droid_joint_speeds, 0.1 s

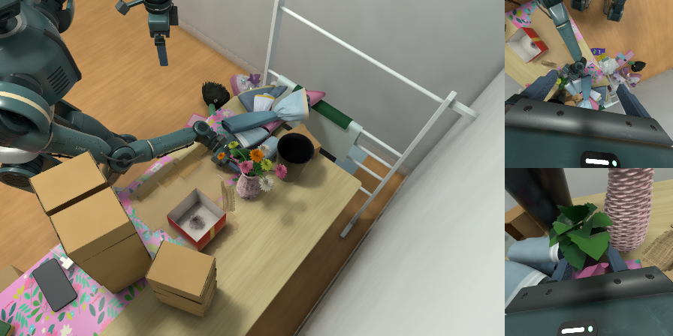R joints 38 -7 -41 40 127 62 96, 658 -140 30, 78 -51 -36, -55 -84 1, 54. L joints 129 11 -98 79 -53 97 -112, 416 -4 463, 0 0 -100, 0 100 0, 110. Torso joints 356. Camera 521 -829 1197, 11 50 -86, 99 -9 8

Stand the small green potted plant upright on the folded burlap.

[-0.37, 0.23, -0.26, 0.87, 0.13, 0.52, -0.19, 0.55, 0.01, -0.02, 0.01, -0.02, 0.01, 0.02, 0.00, 0.00, -0.006]
